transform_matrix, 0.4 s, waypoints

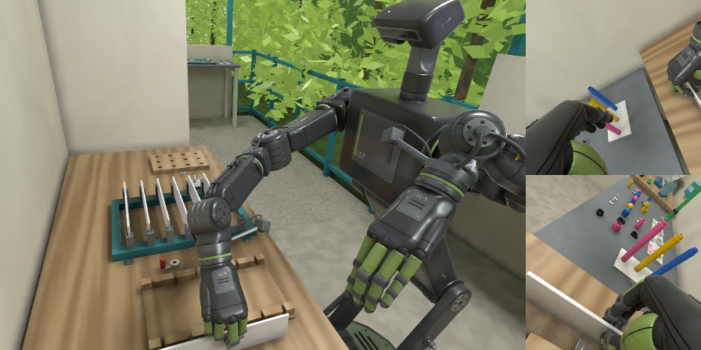R 525 201 893, 0 1 -100, 1 100 1, 1, tips 15 38 124, 24 53 126, 7 54 125, -10 40 64, -21 39 58. L 349 339 1106, 0 0 -100, -97 -25 0, 96, tips 15 12 123, 21 -106 124, 4 -106 125, -13 -107 122, -28 -104 102. Base. Camera 666 615 1434, -36 -83 -43, -93 37 7
right matrix: -1.000 0.008 -0.002 0.525 0.008 1.000 0.006 0.201 0.002 0.006 -1.000 0.893; gripper: 0.001; thumb: 0.015 0.038 0.124; index: 0.024 0.053 0.126; middle: 0.007 0.054 0.125; ring: -0.010 0.040 0.064; little: -0.021 0.039 0.058
left matrix: 0.250 -0.968 -0.003 0.349 -0.968 -0.250 -0.001 0.339 0.000 0.003 -1.000 1.106; gripper: 0.096; thumb: 0.015 0.012 0.123; index: 0.021 -0.106 0.124; middle: 0.004 -0.106 0.125; ring: -0.013 -0.107 0.122; little: -0.028 -0.104 0.102
base: 0.000 0.000 0.000

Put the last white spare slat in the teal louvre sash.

right matrix: -1.000 0.008 -0.002 0.526 0.008 1.000 0.007 0.202 0.002 0.007 -1.000 0.924; gripper: 0.000; thumb: 0.017 0.052 0.119; index: 0.022 0.045 0.123; middle: 0.006 0.047 0.122; ring: -0.010 0.040 0.059; little: -0.020 0.040 0.055
left matrix: 0.245 -0.970 -0.006 0.349 -0.970 -0.244 -0.003 0.340 0.001 0.006 -1.000 1.106
base: 0.000 0.001 0.000
